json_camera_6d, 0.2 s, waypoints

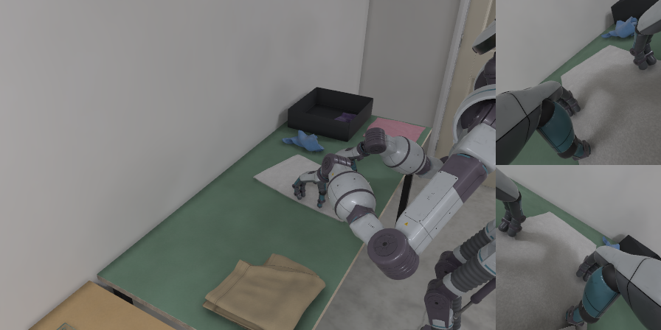R 415 51 1925, 1 83 55, -69 -39 60, 72, tips 21 11 154, 30 103 154, 6 103 155. L 258 138 1796, 1 84 54, 70 37 -60, 70, tips 21 -12 154, 30 -103 154, 6 -103 154. Base. Camera 1905, -2 -85 -52
{"right": {"position": [0.415, 0.051, 1.925], "rotation": [-0.721, 0.385, -0.576, -0.693, -0.395, 0.604], "gripper": 0.072, "thumb": [0.021, 0.011, 0.154], "index": [0.030, 0.103, 0.154], "middle": [0.006, 0.103, 0.155]}, "left": {"position": [0.258, 0.138, 1.796], "rotation": [0.710, -0.386, 0.589, 0.704, 0.373, -0.604], "gripper": 0.070, "thumb": [0.021, -0.012, 0.154], "index": [0.030, -0.103, 0.154], "middle": [0.006, -0.103, 0.154]}, "base": [0.000, 0.000, 0.000]}

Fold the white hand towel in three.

{"right": {"position": [0.417, 0.052, 1.922], "rotation": [-0.728, 0.378, -0.572, -0.685, -0.404, 0.606], "gripper": 0.072, "thumb": [0.021, 0.011, 0.153], "index": [0.030, 0.103, 0.154], "middle": [0.006, 0.103, 0.154]}, "left": {"position": [0.258, 0.142, 1.798], "rotation": [0.709, -0.387, 0.589, 0.705, 0.376, -0.601], "gripper": 0.071, "thumb": [0.022, -0.012, 0.154], "index": [0.030, -0.103, 0.154], "middle": [0.006, -0.103, 0.155]}, "base": [0.000, 0.000, 0.000]}
